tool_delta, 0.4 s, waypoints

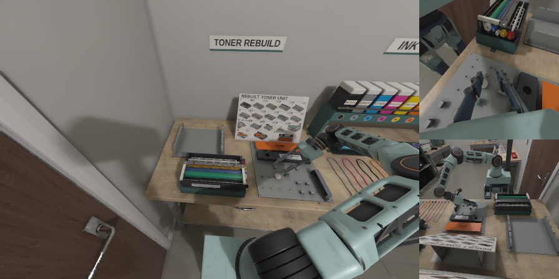R 358 596 404, -74 65 -20, -45 -25 86, 36. Base. Camera 1560, 0 70 71, 100 0 0

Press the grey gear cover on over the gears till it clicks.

R467452437532469459500 B500500500
